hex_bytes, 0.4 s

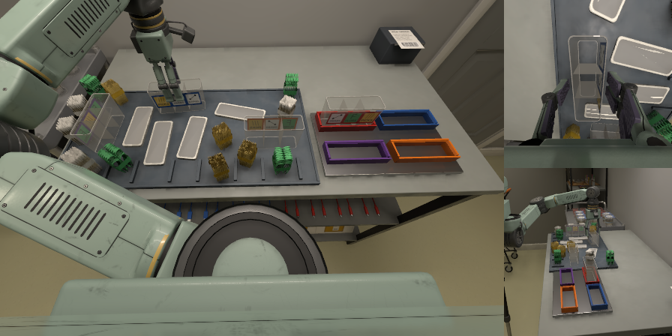R -210 352 459, 0 100 -1, 12 0 -99, 63. Base. Head -1 60. Camera 433, 0 87 50, 100 0 0

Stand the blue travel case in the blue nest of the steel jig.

802800816800800800A4C800800800800800
